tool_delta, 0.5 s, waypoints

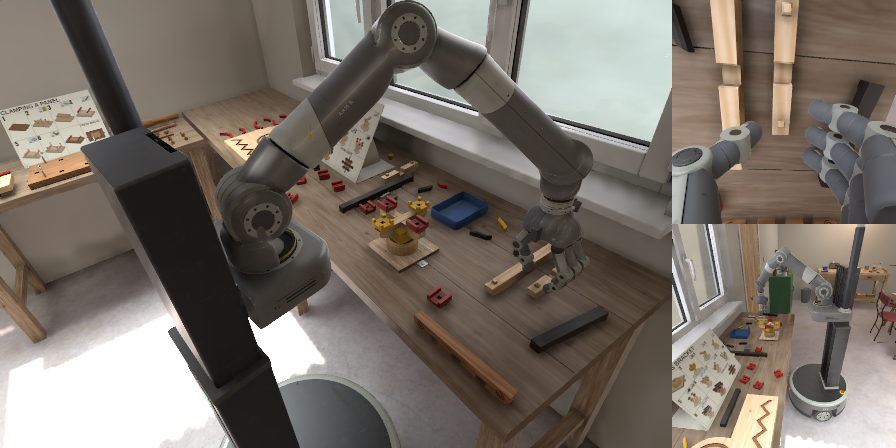R 407 674 675, 3 100 -4, 55 -5 -83, 47, tips 0 -37 176, 30 34 178, 0 34 178, -30 34 178. Base. Camera 754, -7 58 81, 99 11 0

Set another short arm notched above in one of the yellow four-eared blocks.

R500499520500500500490t500505500i500495500m500495500r500495500 B500500500
